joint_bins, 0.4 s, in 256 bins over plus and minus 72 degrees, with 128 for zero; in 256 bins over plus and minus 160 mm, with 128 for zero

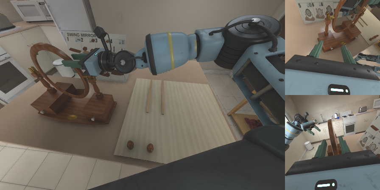R joints 130 18 -109 96 -47 -14 -27, 565 144 279, 39 92 -4, 92 -39 0, 40. L joints 74 64 -13 78 -70 92 -49, 535 459 239, 42 -70 -58, -86 -51 1, 60. Torso joints 438. Base. Camera 175 -19 449, 67 -17 -72, -25 -97 0

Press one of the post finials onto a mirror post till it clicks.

144 138 117 154 142 115 122 92 128 128 128 127 128 128 127 140 128 128 128 128
